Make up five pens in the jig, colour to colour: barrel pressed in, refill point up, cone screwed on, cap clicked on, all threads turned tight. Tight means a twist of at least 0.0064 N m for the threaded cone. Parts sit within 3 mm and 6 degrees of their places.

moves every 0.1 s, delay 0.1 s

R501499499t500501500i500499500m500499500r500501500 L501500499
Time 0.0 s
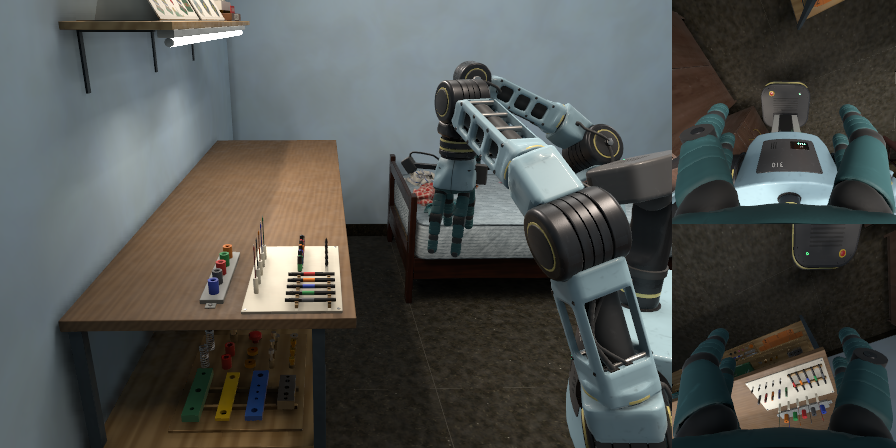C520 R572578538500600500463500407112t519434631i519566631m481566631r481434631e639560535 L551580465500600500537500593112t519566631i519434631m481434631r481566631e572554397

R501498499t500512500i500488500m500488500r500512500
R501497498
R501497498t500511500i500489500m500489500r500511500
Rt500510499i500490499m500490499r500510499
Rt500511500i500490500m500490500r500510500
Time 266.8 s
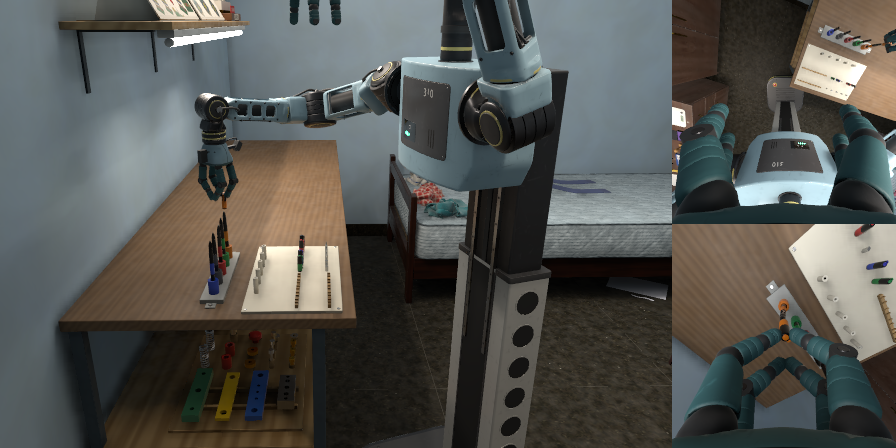C520 R425601589500600500582500443006t518491631i519513631m481508631r481496630e491553628 L492494500500600500468500595112t519566631i519434631m481434631r481566631e553468462

hold
hold
hold
R501500500498500498500t500509496i500484492m500487493r500514493
R500501501497500496500t500515493i500476487m500478488r500522487
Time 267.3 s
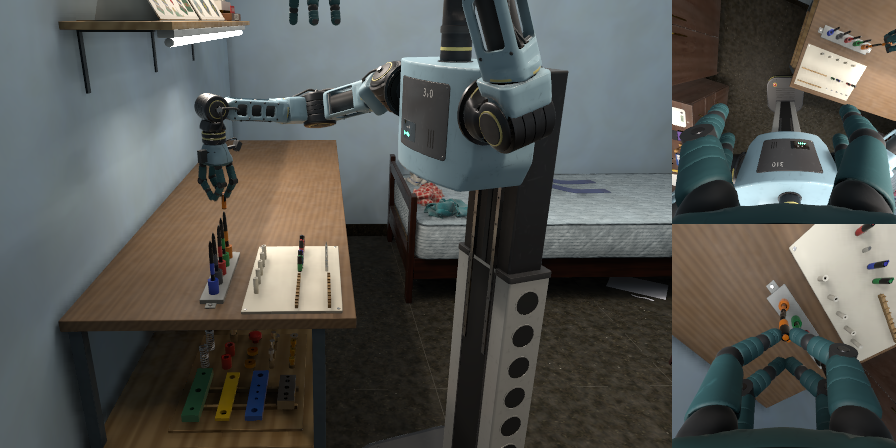C520 R425601589500600500582500443006t518491631i519513631m481507631r481496630e491553628 L492494500500600500468500595112t519566631i519434631m481434631r481566631e553468462

R499506501t500516492i500473485m500476486r500524485
R500512501r500524485
R500519500499500499500
R501523500
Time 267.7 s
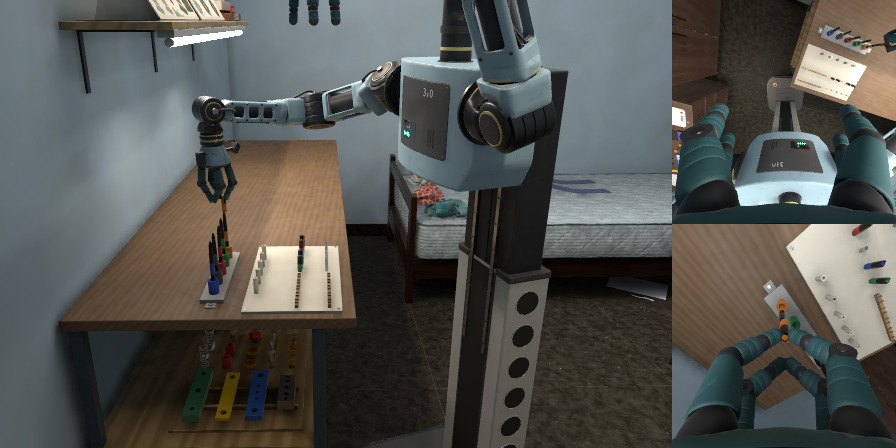C520 R425604589503600498582496443004t518491631i519511630m481507630r481496630e490554627 L492494500500600500468500595112t519566631i519434631m481434631r481566631e553468462

R501521500
R502518499
R502515499
R501513499
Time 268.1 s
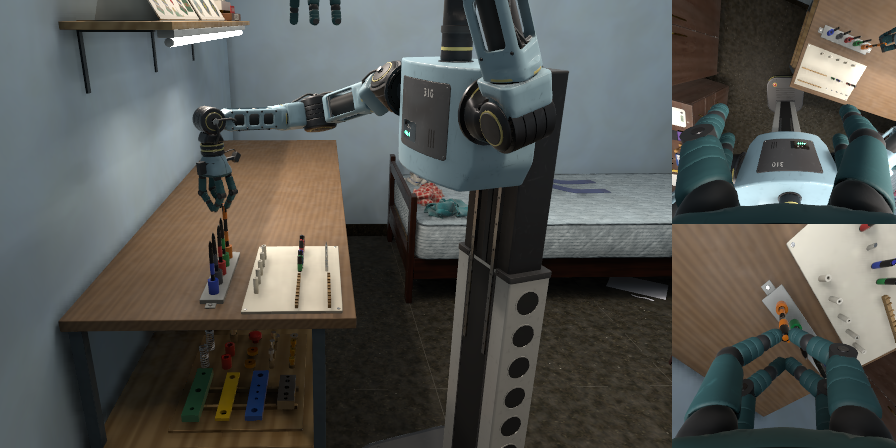C520 R425611589504600497582495444004t518491630i519512630m481507630r481496630e491556626 L492494500500600500468500595112t519566631i519434631m481434631r481566631e553468462

R501509500
R502510500
R501510500
hold
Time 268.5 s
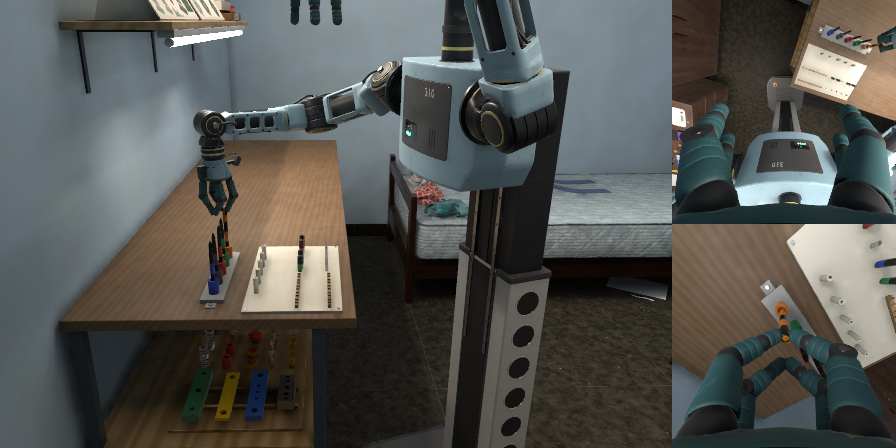C520 R425612589503600497582496443004t518492630i519512630m481507630r481496630e491556626 L493494500500600500468500595112t519566631i519434631m481434631r481566631e552468462

Rt501517492i500475487
hold
hold
hold
R501502501t500512494i500480490m500482490r500518489
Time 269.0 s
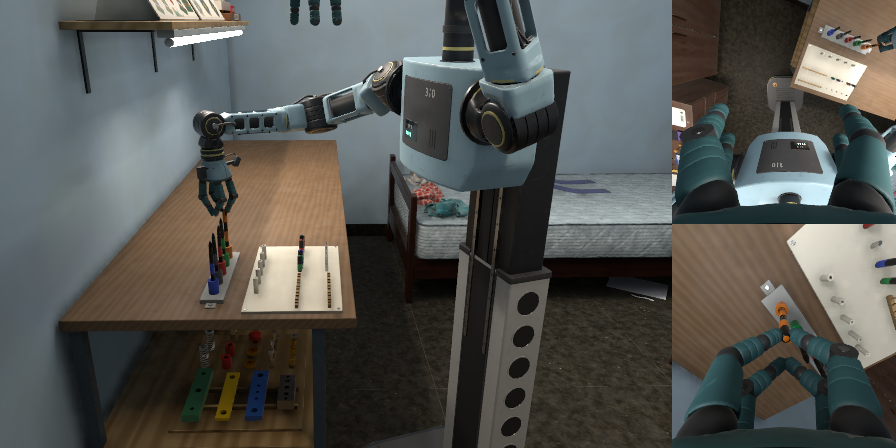C520 R425612589504600498582496443004t519492630i519512630m481507630r481496630e490556626 L493494499500600500468500595112t519566631i519434631m481434631r481566631e552468462

R501498501t500504498i500493497m500494497r500506497
R501494501t500499500i500501500m500501500r500499500
R501490500t500496500i500503500m500503500r500497500
R502479500t500495500i500505500m500505500r500495500
R505469498500498501500t500493501i500506500m500507500r500490500
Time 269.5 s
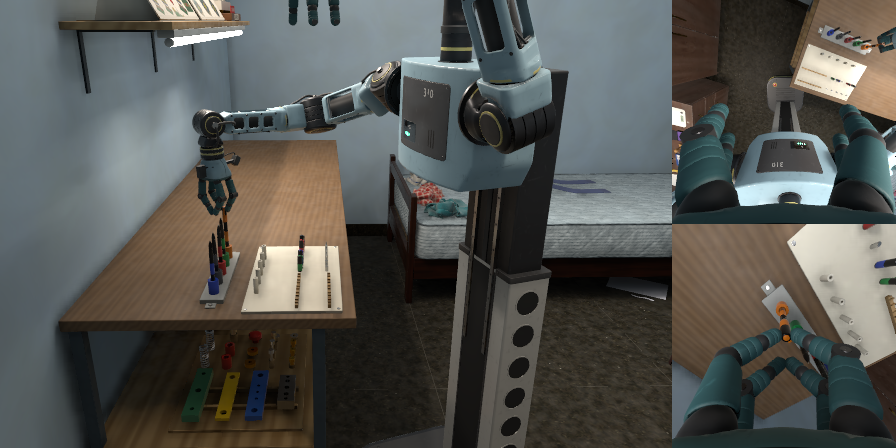C520 R425611589504600497582495444010t519489630i519515631m481509631r481494631e491556627 L492494500500600500468500595112t519566631i519434631m481434631r481566631e552468462

R517468492500489501500t500495501i500504500
R531476486500477501500i500499500
R544490481500466501500m500503500r500496500
R553503478501459500500
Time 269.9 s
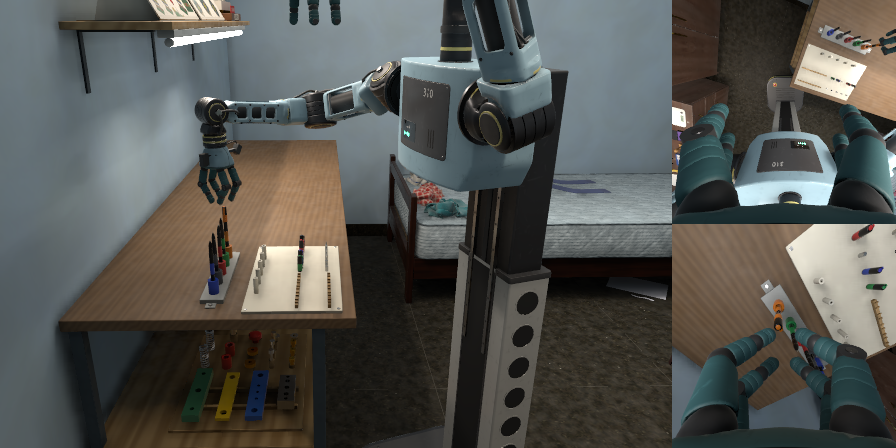C520 R429602587503600498589497454019t519484631i519518631m481515631r481485631e493552631 L492494500500600500468500595112t519566631i519434631m481434631r481566631e553468462

R558511477501456500500
R560515476500455500500
R561517477500455500500
R561518478500454500500
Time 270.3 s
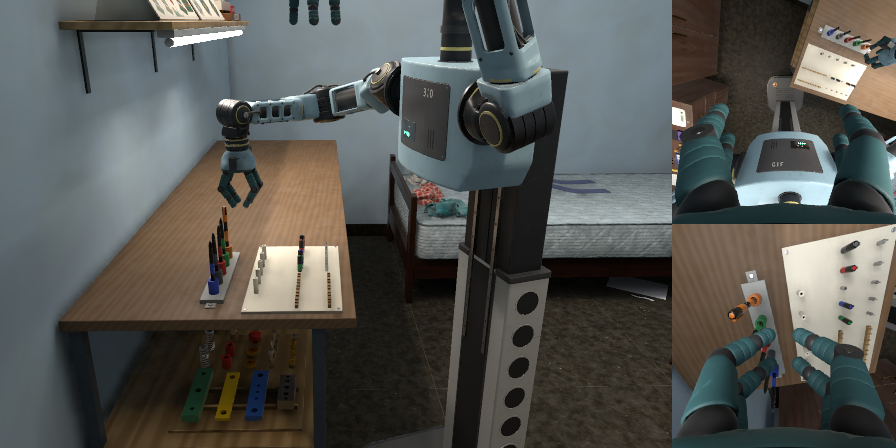C520 R446605581502600500600498497017t519484631i519517631m481517631r481484631e499549636 L492494500500600500468500595112t519566631i519434631m481434631r481566631e552468462

R560519479500454500500
R558521481499455500500
R555525483499456500500
R552530485499457500500
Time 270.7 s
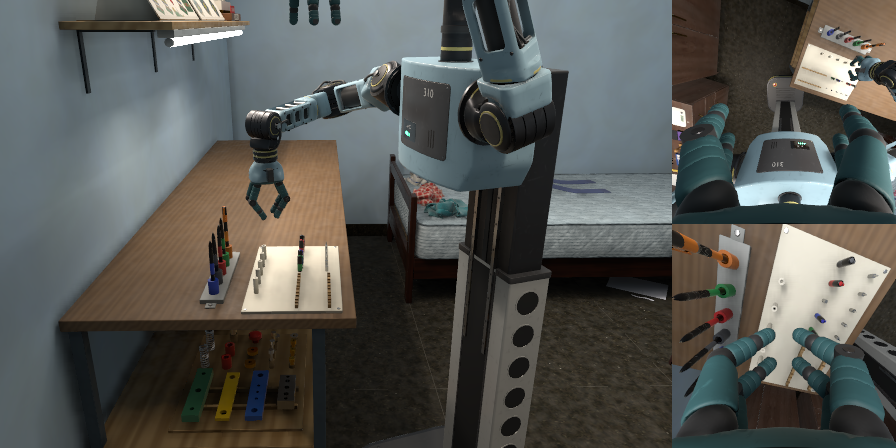C520 R463611575501600501590499544017t519484631i519517631m481517631r481484631e503547639 L492494500500600500468500595112t519566631i519434631m481434631r481566631e552468462

R548536488499458500500
R543543491499460500500
R534548494499464500500
R526549497499470500500
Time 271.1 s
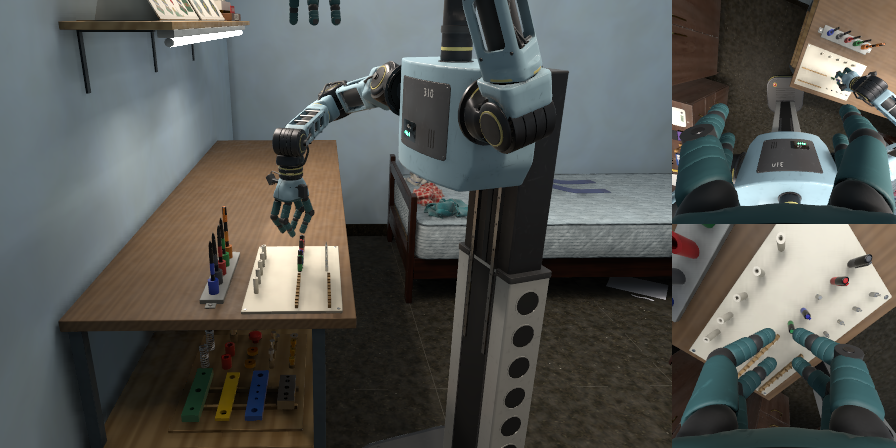C520 R477622571500600501563499578017t519484631i519517631m481517631r481484631e505550640 L492494500500600500468500595112t519566631i519434631m481434631r481566631e552468462

R517541499500480500500
R510530500500489500500
R505520500
R502512500
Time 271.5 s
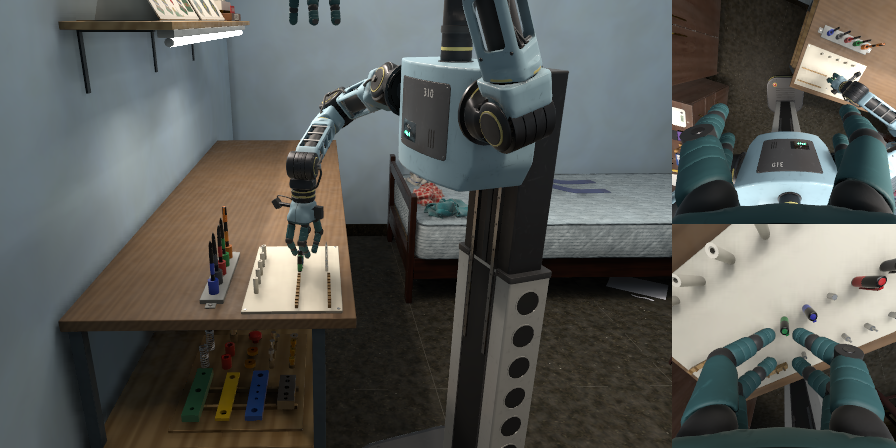C520 R482635571500600500544500590017t519484631i519517631m481517631r481484631e506554639 L492494500500600500468500595112t519566631i519434631m481434631r481566631e552468462

R501508500
R501505500
hold
hold
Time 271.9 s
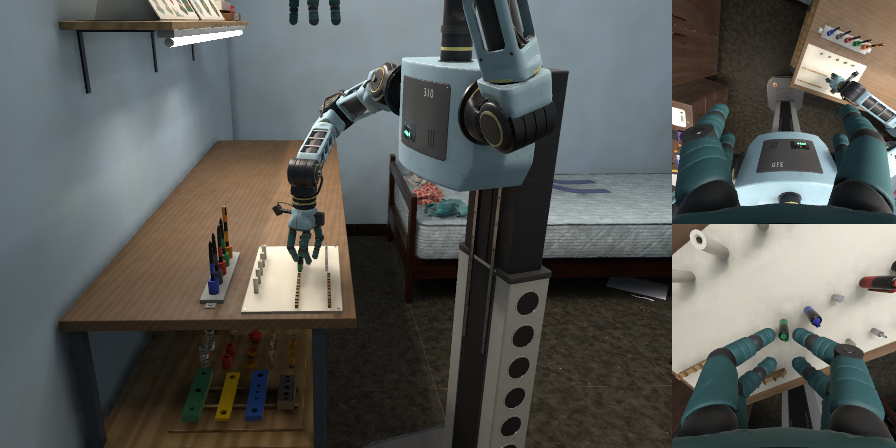C520 R482638571500600500544500590017t519484631i519517631m481517631r481484631e506555638 L492494500500600500468500595112t519566631i519434631m481434631r481566631e552468462

hold
hold
R501499499
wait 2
Rt500504500i500496500m500496500r500504500
hold
Rt500504500
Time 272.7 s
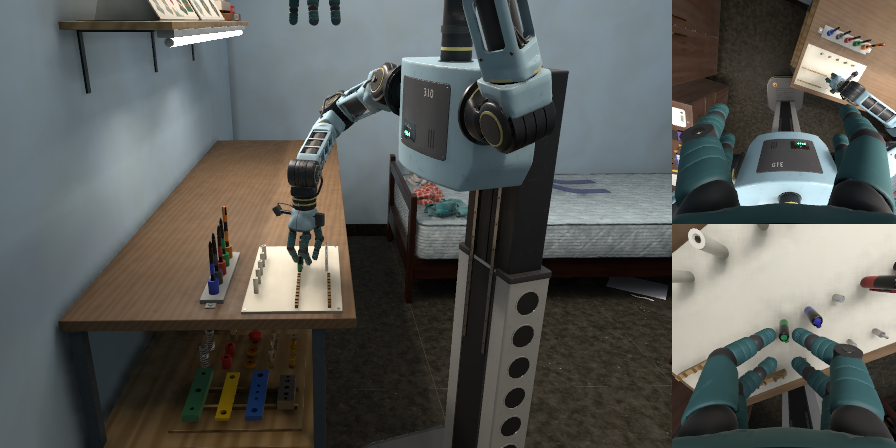C520 R482638571500600500544500590012t519486631i519514631m481515631r481486631e506556638 L492494500500600500468500595112t519566631i519434631m481434631r481566631e552468462

Rt500504500i500496500m500496500r500504500
Rt500504500i500496500m500496500r500504500
Rt500499500i500501500m500496500r500504500
Rt500499500m500496500r500504500
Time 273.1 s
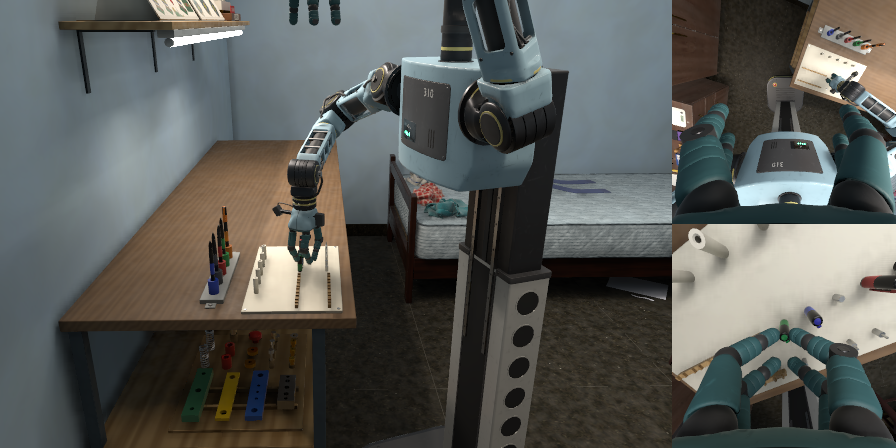C520 R482638571500600500544500590008t519489631i519513631m481510631r481490631e506556638 L492494500500600500468500595112t519566631i519434631m481434631r481566631e552468462

Rm500496501r500504501
Rm500496500r500504500
Rr500502500
Rt500504499i500494499m500495498r500505498
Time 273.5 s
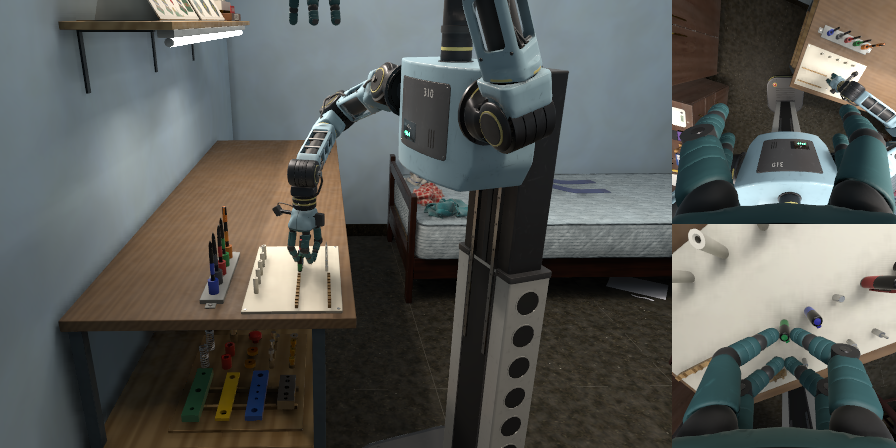C520 R482638571500600500544500590010t519487631i519514631m481507631r481493631e506556638 L492494500500600500468500595112t519566631i519434631m481434631r481566631e552468462

Rt500505500i500496500m500497500r500503500
Rt500503500i500499500
Rt500502499i500497499m500495498r500505498
Rt500504497i500492496m500491495r500509495
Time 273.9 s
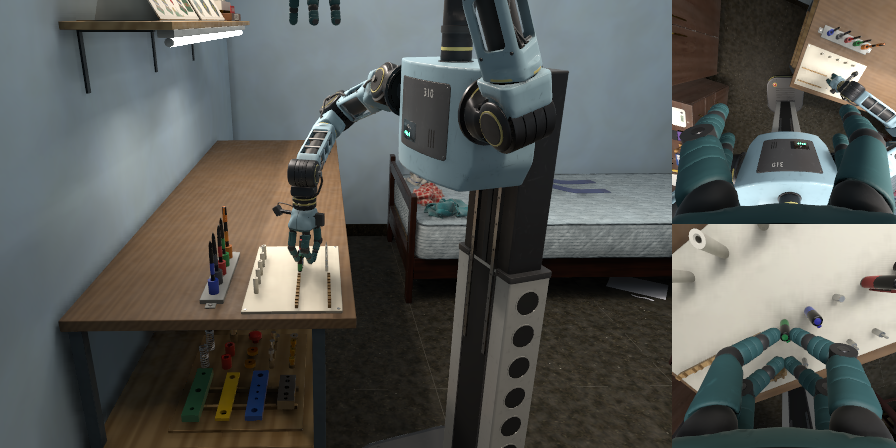C520 R482638571500600500544500590008t519489631i519513631m481507632r481493632e506556638 L492494500500600500468500595112t519566631i519434631m481434631r481566631e552468462

hold
R502493500t500506498i500491497m500490496r500510496
R502482500
R500468499500506500500
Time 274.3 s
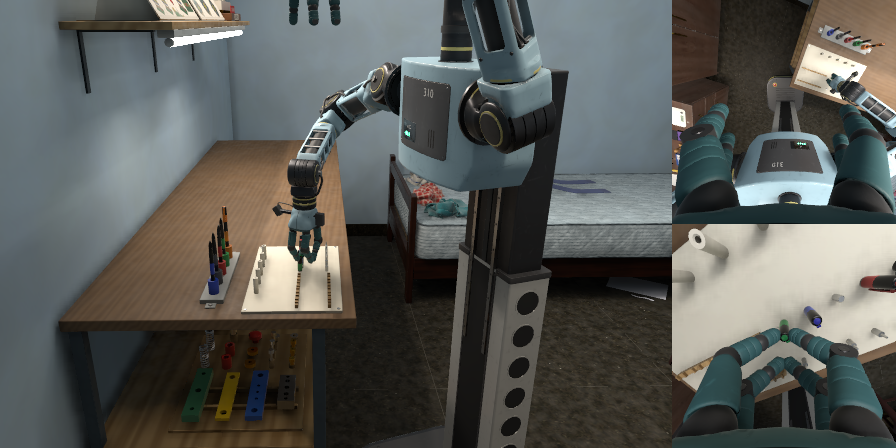C520 R482636571500600500544500590006t519490631i519512631m481506631r481494631e506555639 L492494500500600500468500595112t519566631i519434631m481434631r481566631e552468462

R497455497500516500500
R488449497500528500500
R477449497500537500500
R465452499500543500500
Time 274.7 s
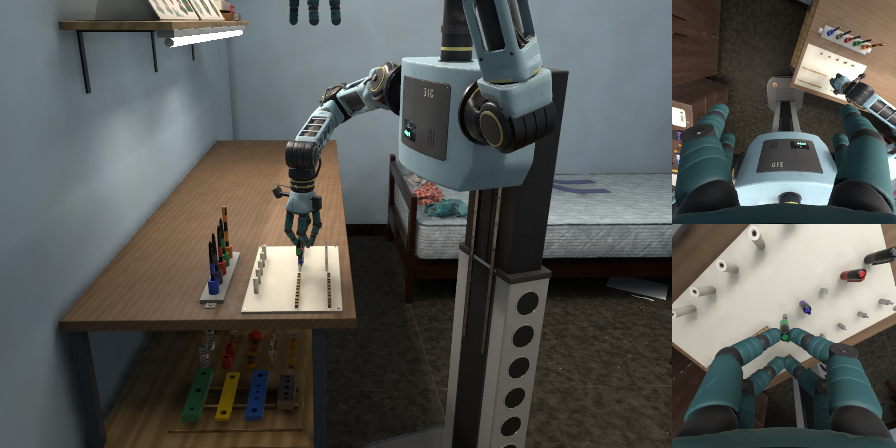C520 R480622571500600500563500578006t519490631i519512631m481506632r481494632e505549640 L492494500500600500468500595112t519566631i519434631m481434631r481566631e552468462

R456456500500546500500
R451459502500547500500
R448461503500547500500
R447461504500547500500
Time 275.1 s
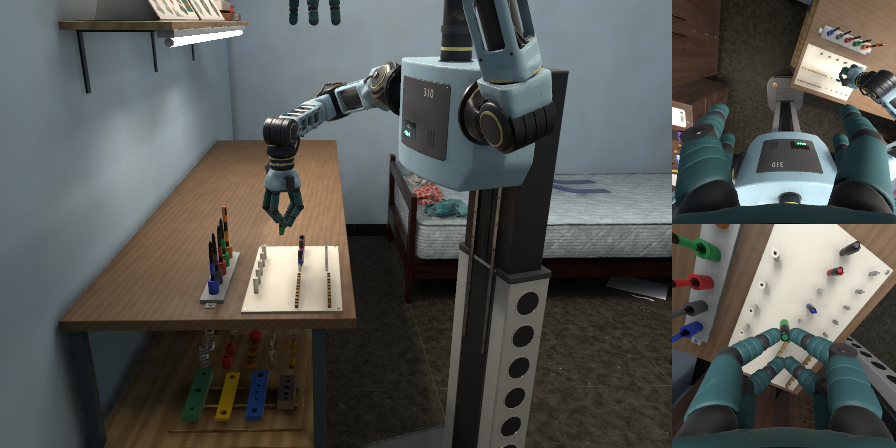C520 R465610571500600500592500539006t519490631i519512631m481506632r481494632e501550638 L492494500500600500468500595112t519566631i519434631m481434631r481566631e552468462

R446462505500547500500
R445464505500547501500
R442468506500547501500
R438476507500547501500
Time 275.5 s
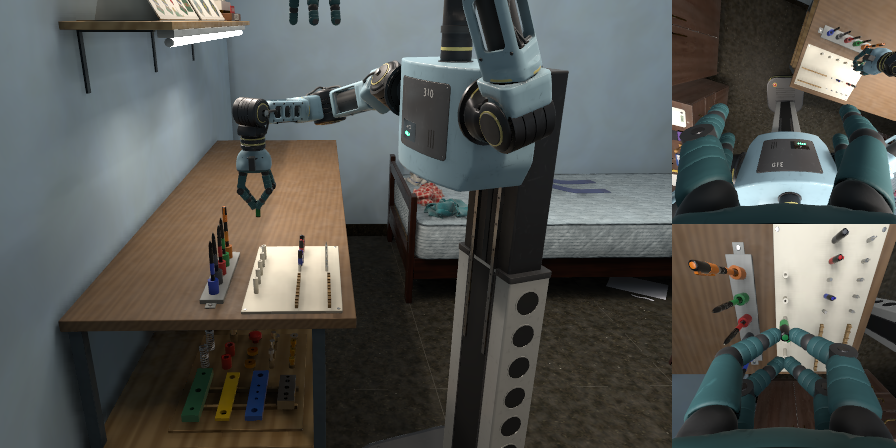C520 R448599573500600500600500491006t519490631i519512631m481506632r481494632e495553632 L492494500500600500468500595112t519566631i519434631m481434631r481566631e552468462

R432487509500546501500
R439501508500540501500
R455516506501528501500
R474521503501517501500
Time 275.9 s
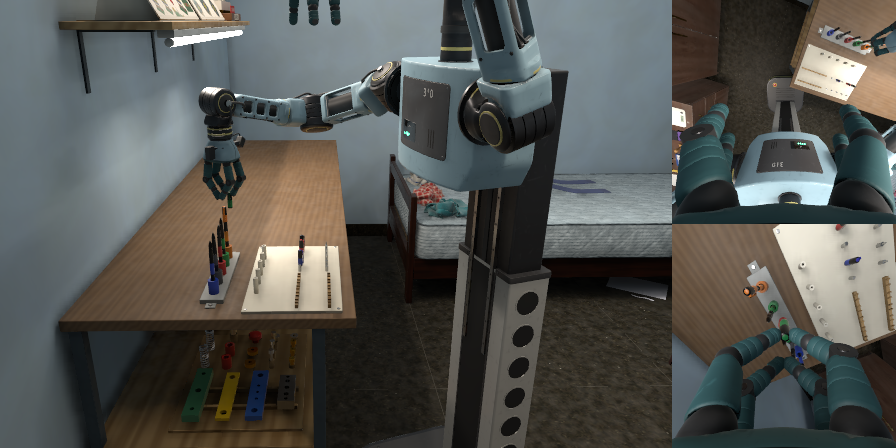C520 R429597575501600499586499449006t519490631i519512631m481506632r481494632e487556623 L492494500500600500468500595112t519566631i519434631m481434631r481566631e553468462

R488517502
hold
hold
hold
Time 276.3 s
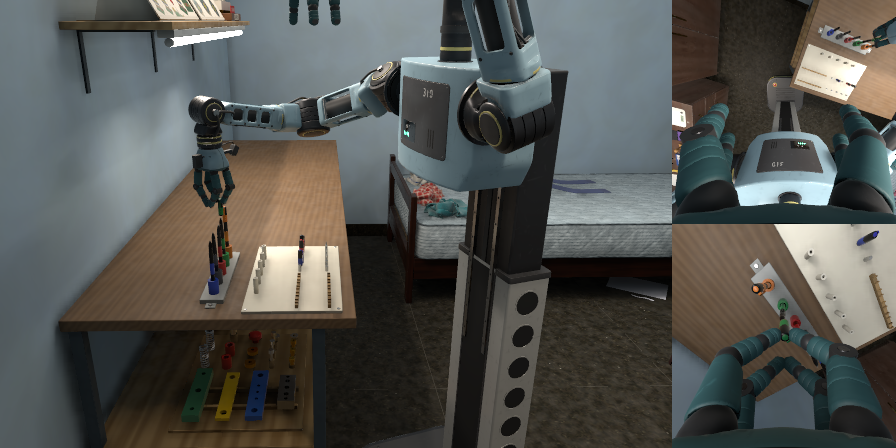C520 R426601576500600500582500443006t519490631i519512631m481506632r481494632e487557621 L492494500500600500468500595112t519566631i519434631m481434631r481566631e553468462

hold
hold
hold
R502499499
hold
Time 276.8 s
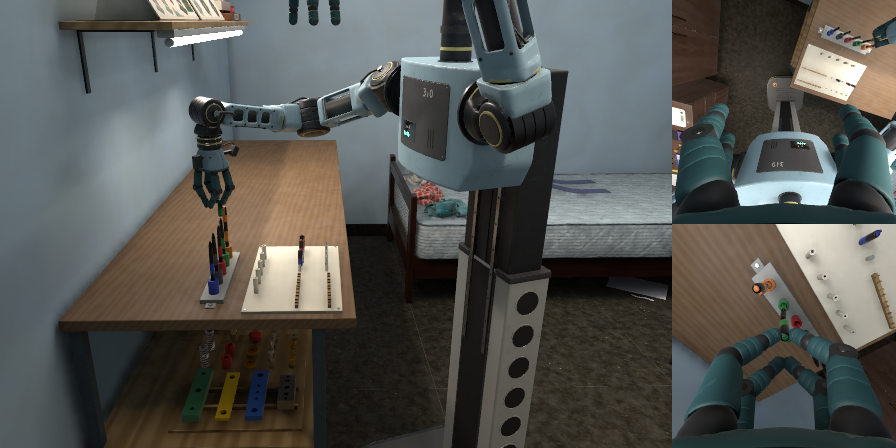C520 R426601576500600500582500443006t519490631i519512631m481506632r481494632e487557621 L492494500500600500468500595112t519566631i519434631m481434631r481566631e553468462

Rt500504498i500490496
hold
hold
R501500500500500499500t500509496i500485493m500484492r500516492
R501501501500500498500t500515493i500477488m500476486r500524486
